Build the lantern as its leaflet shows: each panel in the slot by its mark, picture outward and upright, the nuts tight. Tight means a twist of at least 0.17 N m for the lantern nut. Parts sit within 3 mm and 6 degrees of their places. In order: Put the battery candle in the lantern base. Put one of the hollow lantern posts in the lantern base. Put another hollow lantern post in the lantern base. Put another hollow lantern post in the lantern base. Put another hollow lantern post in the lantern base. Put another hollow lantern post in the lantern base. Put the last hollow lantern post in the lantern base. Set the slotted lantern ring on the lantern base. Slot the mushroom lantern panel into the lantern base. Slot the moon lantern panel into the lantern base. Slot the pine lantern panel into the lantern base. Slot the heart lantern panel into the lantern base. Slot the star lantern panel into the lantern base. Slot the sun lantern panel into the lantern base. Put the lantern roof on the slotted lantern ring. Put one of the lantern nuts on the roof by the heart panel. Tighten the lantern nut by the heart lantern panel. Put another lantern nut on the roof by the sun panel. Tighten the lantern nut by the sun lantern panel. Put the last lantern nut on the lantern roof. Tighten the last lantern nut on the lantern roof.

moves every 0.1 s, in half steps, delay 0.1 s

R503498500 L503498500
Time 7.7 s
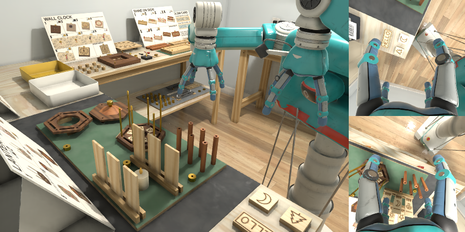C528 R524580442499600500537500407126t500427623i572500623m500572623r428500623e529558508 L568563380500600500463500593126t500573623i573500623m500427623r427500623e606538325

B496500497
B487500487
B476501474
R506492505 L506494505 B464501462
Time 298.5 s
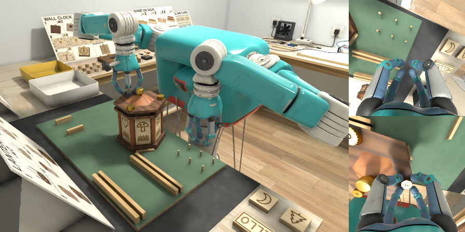C528 R464589456500600500476500597026t500480623i520500623m500520623r480500623e419549511 L521596395500600500594500534017t500515623i515500623m500485623r485500623e586569376

R503496500500506500500m500495500r505500500
R503496500498514501500t500505500i496500500r505500500
R501498502498532501500t500505500i495500500m500495500r506500500
R501498502500552500500t500501500i495500500m500499500r506500500
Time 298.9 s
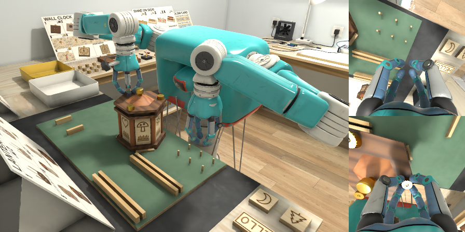C528 R464589455500600499488501599019t500485624i516500623m500516624r484500624e419549511 L521596395500600500594500534017t500515623i515500623m500485623r485500623e586569376

R501496502500578500500t500506497i491500496m500490495r510500495
R501498502500600500500t500513492i482500489m500481489r518500488e503476508
R501498502500612500500t500518489i475500483m500474483r525500482
R501496502500614500500r524500484
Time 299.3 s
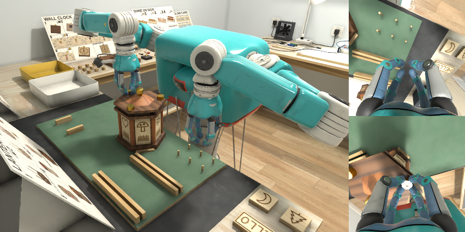C528 R464590455500600499554500584015t500486622i514500623m500514623r486500623e420545512 L521596395500600500594500534017t500515623i515500623m500485623r485500623e586569376

R501494502500614500500m500476485
R501494502501614502500i477500485e507472507
R501494502501614502500
R501494502500614500500
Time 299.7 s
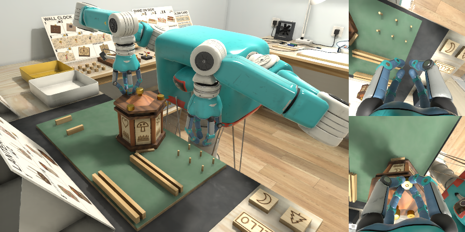C528 R464590455500600500599500516015t500486622i514500622m500514622r486500623e421540513 L521596395500600500594499534017t500515623i515500623m500485623r485500623e586569376

R501494502500614500500e509470509
R501494502500614500500
R501494502498614501500
R501494502498614501500e512472506
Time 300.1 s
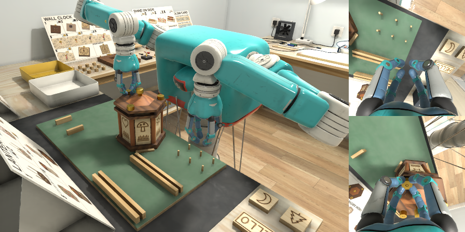C528 R464590455500600499577499437015t500486622i514500623m500514622r486500623e423534515 L521596395500600500594500534017t500515623i515500623m500485623r485500623e586569376

R501494502501614502500
R501494502500614500500
R500494500500614500500e516470506
R500494500500614500500
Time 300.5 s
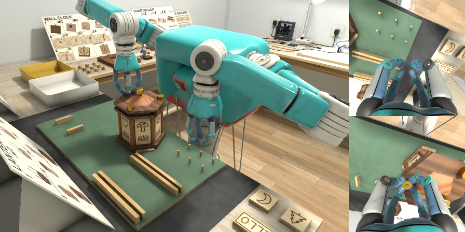C528 R464590456500600500504500400015t500486622i514500623m500514622r486500623e426528516 L521596395500600500594499534017t500515623i515500623m500485623r485500623e586569376

R501494502500614500500
R500494500500614500500e522468507
R500494500501614502500
R501494502500614503500
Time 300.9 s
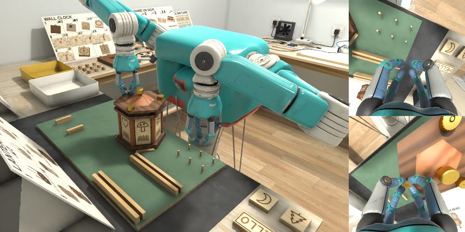C528 R464590455500600500428500431013t500487622i513500622m500513622r487500622e430522517 L522596395500600500594500534017t500515623i515500623m500485623r485500623e586570376

R501494502498614501500e525466507
R501494502500614500500
R500496500501614502500
R500496500501614502500e532468504
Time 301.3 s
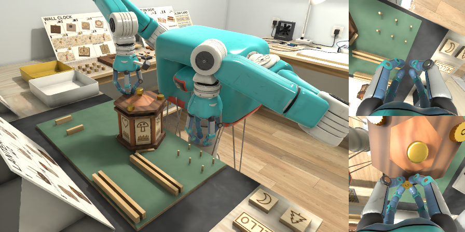C528 R465590455500600500400500508015t500486622i514500622m500514622r486500622e435516518 L522596395500600500594500534017t500515623i515500623m500485623r485500623e586569376

R500496503498614501500
R500496503498606501500
R498496501500568500500
R500496500500528500500e514490500
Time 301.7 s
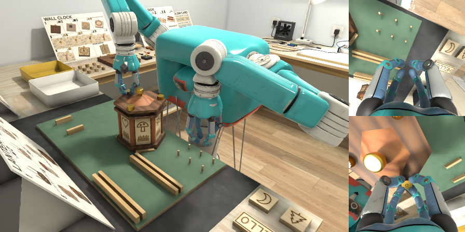C528 R464590455500600500428500570015t500486623i514500622m500514622r486500622e441510519 L522596395500600500594500534017t500515623i515500623m500485623r485500623e586569376

hold
hold
Rt500513493i481500490m500482490r519500490
Rt500505498i493500497m500493497r507500497
Rt500499500i501500500m500501500r499500500
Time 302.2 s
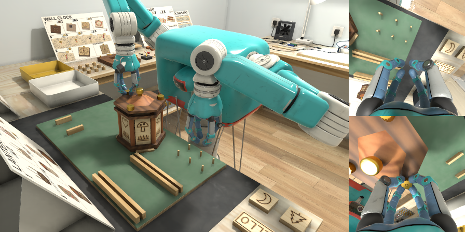C528 R464590455500600500430500571016t500485623i515500623m500514623r485500623e442510519 L521596395500600500594500534017t500515623i515500623m500485623r485500623e586569376

R501496502t500498500i502500500m500502500r498500500
Rt500498499i503500499m500503499r498500499
Rt500498499i503500499m500503499r498500499
Ri502500500m500502500
